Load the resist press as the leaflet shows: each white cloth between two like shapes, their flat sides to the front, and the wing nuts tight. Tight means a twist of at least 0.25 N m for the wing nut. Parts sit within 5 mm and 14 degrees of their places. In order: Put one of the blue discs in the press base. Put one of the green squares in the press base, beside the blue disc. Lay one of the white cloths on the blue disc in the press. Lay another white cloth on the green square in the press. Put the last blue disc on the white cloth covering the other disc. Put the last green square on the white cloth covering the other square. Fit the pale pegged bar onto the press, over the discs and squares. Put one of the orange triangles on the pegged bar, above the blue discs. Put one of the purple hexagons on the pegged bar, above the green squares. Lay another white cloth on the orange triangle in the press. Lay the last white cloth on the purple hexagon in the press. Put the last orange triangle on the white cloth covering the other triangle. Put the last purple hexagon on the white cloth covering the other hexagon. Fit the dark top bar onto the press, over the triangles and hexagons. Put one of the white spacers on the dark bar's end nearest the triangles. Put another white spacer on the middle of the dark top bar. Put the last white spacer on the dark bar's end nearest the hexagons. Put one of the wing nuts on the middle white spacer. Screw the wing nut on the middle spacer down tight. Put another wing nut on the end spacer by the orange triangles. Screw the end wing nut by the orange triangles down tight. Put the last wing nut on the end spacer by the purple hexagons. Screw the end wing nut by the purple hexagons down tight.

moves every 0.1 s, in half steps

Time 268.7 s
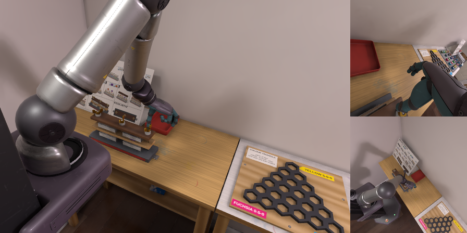C534 R494639439499600500596501527084t516495624i524594625m506594625r490540566l479539559e483513383

R519498480502486498500t499508501e510496476
R512500477502486500500t497507501
R505500475500486500500
R499500474500486500500t495503500
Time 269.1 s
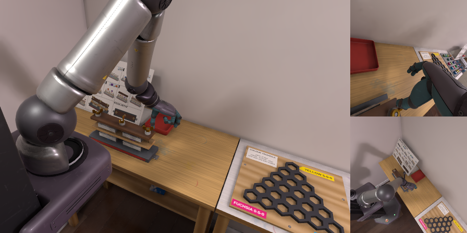C534 R497639436500600500594500535076t519503625i524594625m506594625r490540566l479539559e485512379

R491500475500486500500t495500499
R483500477500486500500t494498499
R478500482500486500500t495496499
R475500485500486500500t495495499
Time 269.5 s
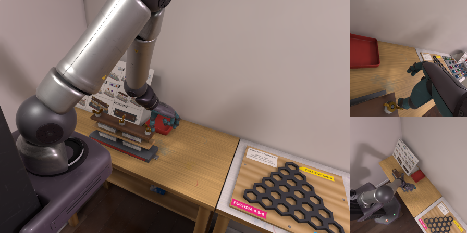C534 R496639433500600500591500541074t516505625i524594625m506594625r490540566l479539559e484511377

R470500492500486500500t496494499
R467500496500486500500t497493499
R466500505500486500500t499492499
R468500512500486500500t501492499
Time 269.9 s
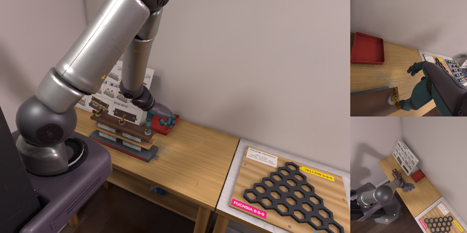C534 R491639433500600500588500548077t511502624i524594625m506594625r490540566l479539559e484510377

R471500518500486500500
R476500523500486500500t503495500
R481498528500486500500t505496500
R488498531500488500500
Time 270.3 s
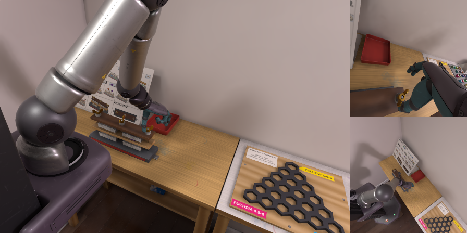C534 R488639435500600500584500554082t510497624i524594625m506594625r490540566l479539559e483511379

R496498531502488500500t506499500
R502498530502488500500t507501501
R509498527502488500500t507503501e510508498
R514498522500488500500t506505501e511508496
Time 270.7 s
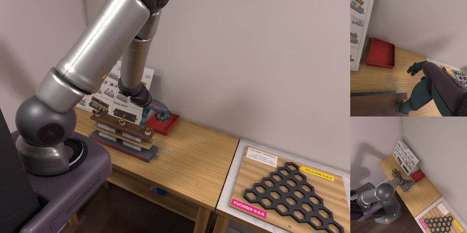C534 R487639441500600500579500561086t515493623i524594625m506594625r490540566l479539559e483511380

R520500517500488500500t504506501
R523500512500486500500t502507501
R524500506500486500500t500507501
R524498499500486500500t498508501
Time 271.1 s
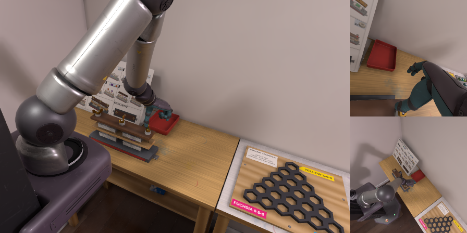C534 R490639444500600500575500566083t519496624i524594625m506594625r490540566l479539559e485512379

R523498492500488500500t497508501
R519498484500488500500t496507501
R514500479500488500500t495505501
R510500476500486500500t494503500
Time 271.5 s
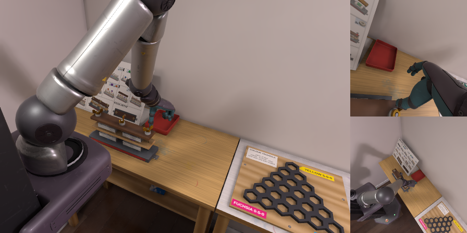C534 R493639443500600500571500571077t519502625i524594625m506594625r490540566l479539559e486512376

R505500473500486500500t494501500
R499500472500486500500t493499499
R491500473500486500500t494497499
R483500475500486500500t495495499
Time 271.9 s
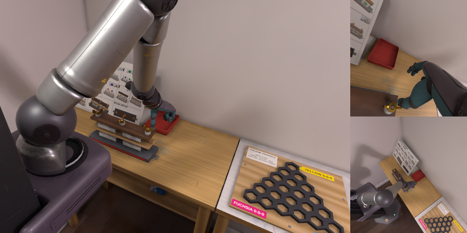C534 R493639440500600500565500576074t516506625i524594625m506594625r490540566l479539559e487511372

R477500478500486500500t496494499
R472500483500486502500t497493499
R469500488500486502500t498492499
R466500494500486502500t500492499
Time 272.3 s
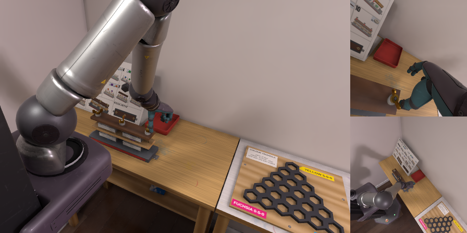C534 R490639437500600500560500580076t511503625i524594625m506594625r490540566l479539559e488511370

R465500501500486500500t502492499
R465500509500488500500t504494499
R469500516500488500500t505495500
R474500521500488500500t506497500
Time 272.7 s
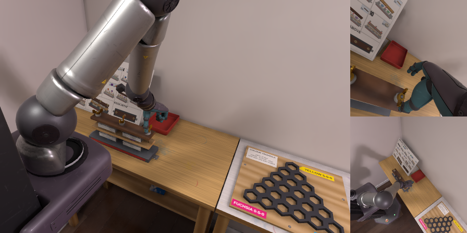C534 R486639437500600500553500585082t510497624i524594625m506594625r490540566l479539559e488511371

R480500524500486500500t506499500
R487500527500486500500t506501500
R493498528502486500500t506503501
R499498529502488500500t506504501e507508507
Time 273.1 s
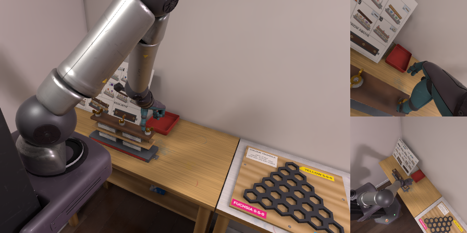C534 R482639442500600500546500589085t514494623i524594625m506594625r490540566l479539559e488512373

R507498525500488500500t505505501e509508504
R510500522500488500500t503507501e507508503
R518498517500488500500t501507501e508506498
R520500510500488500500t499507501e507506495
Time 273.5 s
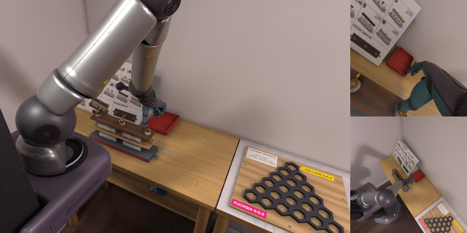C534 R483639446500600500539500592083t519496624i524594625m506594625r490540566l479539559e489513374

R523498504500488500500t498507501e510504488
R524500497500488500500t497507501e513504483
R522498490502486500500t496506501e514504477
R521498484502486500500t494504500e515506473
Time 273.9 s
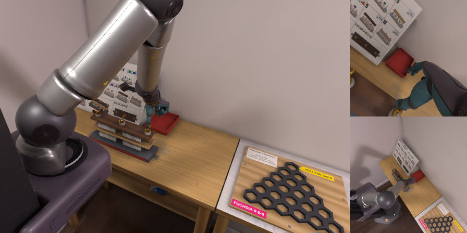C534 R487639447500600500533500594078t520502625i524594625m506594625r490540566l479539559e490514372

R516500479500486500500e516504468
R512500475500488500500t493500500e516506468
R506500480500490500500t493498500
Rt494496499
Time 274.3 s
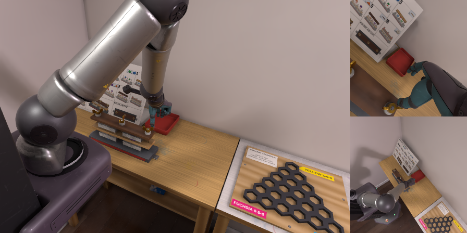C534 R488639444500600500527500596074t516505625i524594625m506594625r490540566l479539559e492514368

Rt496495499
R501500494t497494499
Rt498494499
Rt499493499
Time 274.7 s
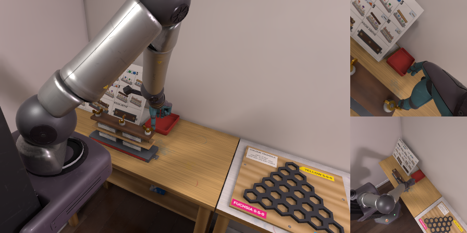C534 R489639444500600500525500597076t513503625i524594625m506594625r490540566l479539559e493515367

hold
R496498491500496500500t500494499
R493498483500492500500
R487498476500490500500t500494499
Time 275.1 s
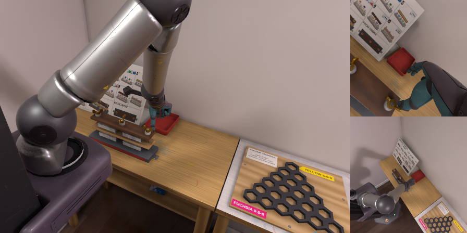C534 R489639443500600500524500597079t513501624i524594625m506594625r490540566l479539559e493515366

R483498475500488500500t501494499
R477500476500486500500
R472500481500486500500
R469500488500486500500t502496499
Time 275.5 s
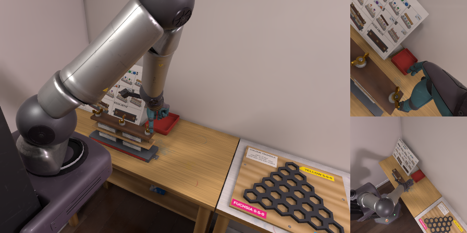C534 R486639439500600500517500599081t513498624i524594625m506594625r490540566l479539559e494515363

R466500494500488500500
R465500501500488500500t503497500
R466500505500488500500t504498500
R468498512500486500500t505500500
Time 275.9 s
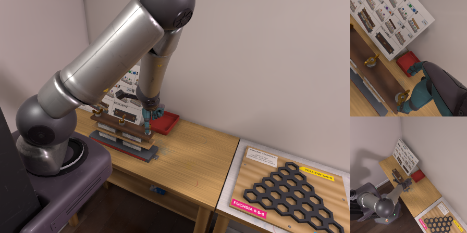C534 R481640439500600500510500599084t512495623i524594625m506594625r490540566l479539559e494515363

R471498518500486500500t505502501
R478498523500488500500t505503501
R485500525500488500500t505504501
R490500524500488500500t504505501
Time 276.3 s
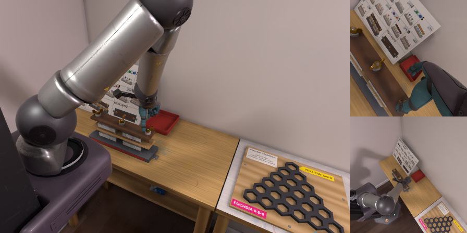C534 R477640442500600499502501600085t515494624i524594625m506594625r490540566l479539559e494515366

R497500525502488500500t503506501
R505498524502488500500t501507501
R510498520502486500500
R516498517500486500500t499508501
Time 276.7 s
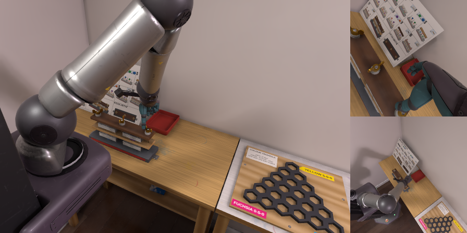C534 R477640446500600500495500600083t519496624i524594625m506594625r490540566l479539559e494516368

R521498512500486500500t498507501
R523498504500488500500t496506501
R524500497500486500500t495504501
R522500490500486500500t494503500
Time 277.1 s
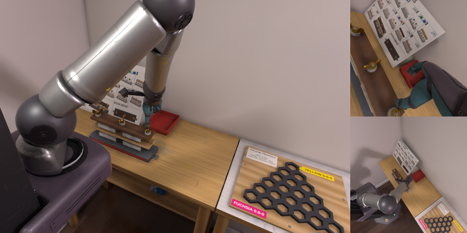C534 R480640447500600500488500599077t520503625i524594625m506594625r490540566l479539559e495518368

R521500484500486500500t493501500
R518500478500486500500t493499499
R513498473502486500500t494497499
R506498470502486500500t495495499
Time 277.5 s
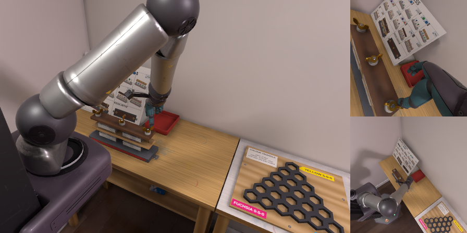C534 R482640446500600500482500598073t516506625i524594625m506594625r490540566l479539559e497519364

R500500467500486500500t496493499
R492500469500486500500t497492499
R486500468500488500500t499492499
R478500472500488500500t501492499
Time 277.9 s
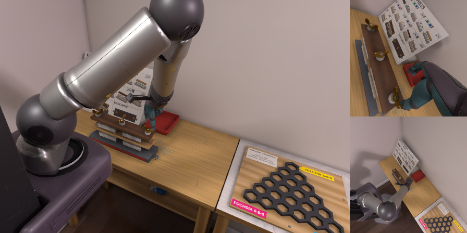C534 R482640441500600500473500596077t510502625i524594625m506594625r490540566l479539559e499519360

R473500477500488500500t503493499
R468500484500486500500t504495499
R466500490500486500500t505496499
R467500496500486500500t506498500
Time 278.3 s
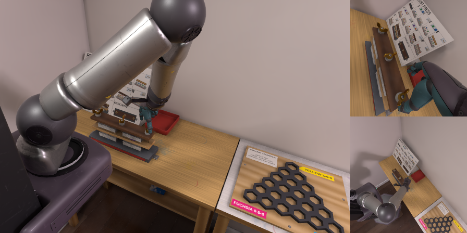C534 R478640438500600500466500594083t511496623i524594625m506594625r490540566l479539559e499520358

R466498503500488500500t506500500
R469498508500488500500t507501501
R472498514500488500500t506502501
R480498514500490500500t505503501
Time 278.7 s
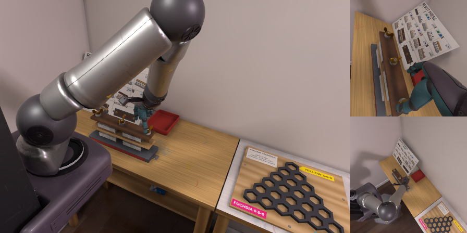C534 R473640439500600500460500591086t515494623i524594625m506594625r490540566l479539559e499520361

R488498511t504506501
R494482501t503507501
R498462492t501507501
R510458478500490500500t500507501
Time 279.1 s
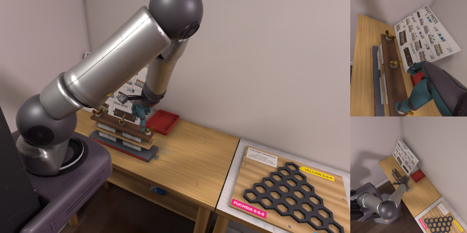C534 R472639440500600500457500590084t519496624i524594625m506594625r490540566l479539559e498518361

R526468464500476500500t499507501
R534486457500464500500t498503500e510506455
R537494458500458500500t497499500
R533496461500454500500t497497500
